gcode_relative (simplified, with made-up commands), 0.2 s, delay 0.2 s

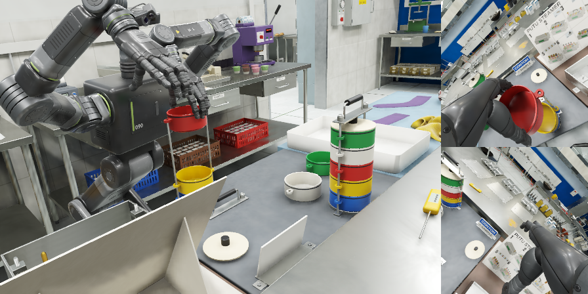R 551 -324 397, 0 0 -100, 100 0 0, 96, tips 15 -36 106, 21 130 107, 4 130 108, -13 130 105, -31 124 85. L 412 -112 295, 0 1 -100, -98 17 1, 96, tips 15 15 122, 21 -108 122, 4 -107 126, -12 -104 122, -28 -100 104. Base. Camera 1108 -821 542, -59 73 -34, 79 61 -9

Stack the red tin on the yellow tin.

T2 G91 G1 X0.0 Y-0.2 Z-0.8 A0.0 B0.0 C0.0 S92.5
